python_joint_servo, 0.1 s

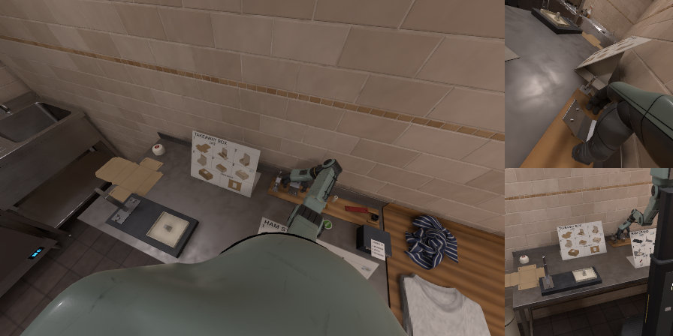R joints 11 36 50 37 -95 -103, 651 11 62, 0 3 -100, -5 100 3, 80, tips 20 6 149, 30 105 150, 8 106 150, -13 49 80. Torso joints 791. Base. Head 24 53. Camera 98 30 913, 55 24 -80, 41 -91 0
arm.servo_j([0.192, 0.631, 0.870, 0.651, -1.665, -1.805])
arm.gripper.move(0.080)
arm.move_thumb(0.020, 0.006, 0.149)
arm.move_index(0.030, 0.105, 0.150)
arm.move_middle(0.008, 0.106, 0.150)
arm.move_ring(-0.013, 0.049, 0.080)
torso.move(0.791)
base.move(0.000, 0.000, 0.000)
head.move(0.418, 0.925)

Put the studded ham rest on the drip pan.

arm.servo_j([0.192, 0.635, 0.843, 0.650, -1.643, -1.820])
arm.gripper.move(0.071)
arm.move_thumb(0.020, 0.011, 0.149)
arm.move_index(0.030, 0.100, 0.150)
arm.move_middle(0.008, 0.101, 0.150)
